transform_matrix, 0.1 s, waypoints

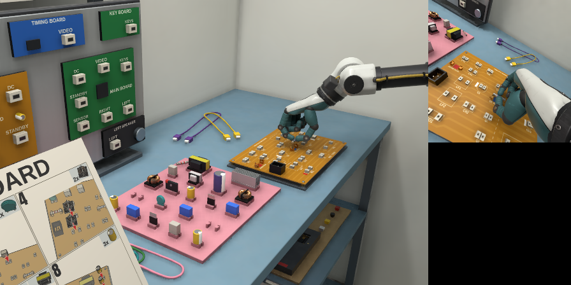R 417 -501 35, 8 22 -97, 95 -31 1, 0, tips 18 36 106, 19 52 108, 7 44 67, -10 42 60, -22 40 54. Base. Camera 420 589 489, 17 -90 -40, -98 -20 3
matrix: 0.302 0.950 0.079 0.417 0.924 -0.312 0.222 -0.501 0.235 0.006 -0.972 0.035; gripper: 0.000; thumb: 0.018 0.036 0.106; index: 0.019 0.052 0.108; middle: 0.007 0.044 0.067; ring: -0.010 0.042 0.060; little: -0.022 0.040 0.054
base: 0.000 0.000 0.000

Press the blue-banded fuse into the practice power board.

matrix: 0.302 0.950 0.081 0.417 0.924 -0.313 0.220 -0.501 0.234 0.008 -0.972 0.030; gripper: 0.001; thumb: 0.018 0.038 0.105; index: 0.020 0.048 0.106; ring: -0.010 0.042 0.059; little: -0.021 0.040 0.054
